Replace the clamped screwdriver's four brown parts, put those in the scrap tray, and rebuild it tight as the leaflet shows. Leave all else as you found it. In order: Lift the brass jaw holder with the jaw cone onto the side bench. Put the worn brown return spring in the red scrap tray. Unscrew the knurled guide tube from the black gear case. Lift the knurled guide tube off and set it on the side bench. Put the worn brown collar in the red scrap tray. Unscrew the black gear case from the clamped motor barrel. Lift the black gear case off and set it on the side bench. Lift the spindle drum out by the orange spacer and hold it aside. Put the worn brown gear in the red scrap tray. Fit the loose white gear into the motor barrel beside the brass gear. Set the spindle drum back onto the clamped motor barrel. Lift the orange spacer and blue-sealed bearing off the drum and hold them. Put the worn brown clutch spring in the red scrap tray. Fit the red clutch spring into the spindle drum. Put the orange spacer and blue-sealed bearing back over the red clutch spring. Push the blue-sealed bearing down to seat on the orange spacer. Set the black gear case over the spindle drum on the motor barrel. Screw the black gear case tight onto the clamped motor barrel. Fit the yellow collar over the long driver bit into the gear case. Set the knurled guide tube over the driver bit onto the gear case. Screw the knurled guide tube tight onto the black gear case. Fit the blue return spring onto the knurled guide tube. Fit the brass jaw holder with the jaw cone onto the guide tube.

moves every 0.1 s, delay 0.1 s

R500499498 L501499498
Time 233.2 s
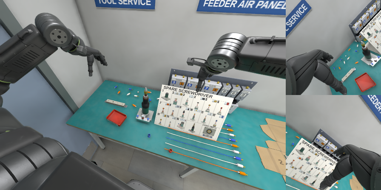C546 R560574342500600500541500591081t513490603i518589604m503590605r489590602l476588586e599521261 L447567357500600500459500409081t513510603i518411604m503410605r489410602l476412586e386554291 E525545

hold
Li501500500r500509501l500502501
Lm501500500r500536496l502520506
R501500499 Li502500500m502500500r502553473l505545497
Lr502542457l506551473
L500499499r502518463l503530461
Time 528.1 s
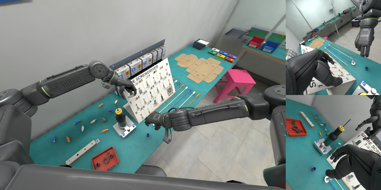C552 R511635303500600500417500556031t513518605i520561605m505561605r492534556l482533550e601564290 L481613335513596474410501456032t513491605i513429606m505464565r492466555l482467550e395573292 E504552

Lt500517498i505484498m500459535
Lt500512498i505490498m501458522
Lm501470506
Lm501483501
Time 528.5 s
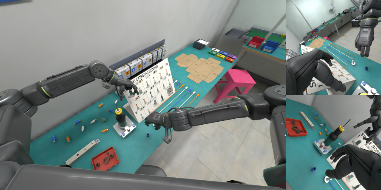C552 R511635303500600500417500556031t513518605i520561605m505561605r492534556l482533550e601564290 L481613335513596474410501456079t513509604i519412604m505423605r492466555l482467550e395573292 E504552

Lt500501500
Lm500496500
hold
R501498501 Lt500497501i500506501m500502500
R504489509 Lt500492501i500512501m500508500
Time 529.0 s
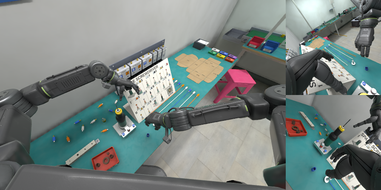C552 R511635303500600500417500556031t513518605i520561605m505561605r492534556l482533550e601564290 L481613335513596474410501456081t512510603i520411604m505411605r492466555l482467550e395573292 E504552

R508479520 L502500499t500489501i500514501m500511500
R515470534 L511505496502498501500t500488500i500512500m500511500
R522464545 L522512491503495502500t500489500i500511500m500512500
R532460547 L535520485505493503500t500488500i500509500m500512500
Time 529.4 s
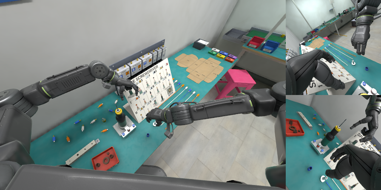C552 R514629310500600500417500556031t513518605i520561605m505561605r492534556l482533550e603554290 L483614335513596475411500455059t513497604i520428605m505423605r492466555l482467550e397573292 E504552

R541458542 L545527481507491504500t500493500i500505500m500511500
R550459527e527465467 L551532479508490504500t500495500i500503500m500505500
R557463510e537484453 L553536478508489504500t500496500m500503500
R560471492e544499441 L552539479508489505500t500497500i500503500
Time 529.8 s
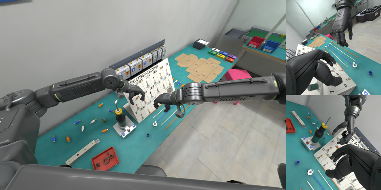C553 R527617322500600500417500556031t513518605i520561605m505561605r492534556l482533550e611542280 L496622330511598482415499447040t513488605i520435606m505435606r492466555l482467550e404579296 E504552

R558480479 L550542479508489505500t501492499i500505499m500505499r500500499l500500499
R547492475 L546546481509489505500t500499500i500501500m500501500r500500501l500500501
R533502478e522516459 L542550482509488505500i500498500m500499500l500500501
R519506485 L534554485508488506500
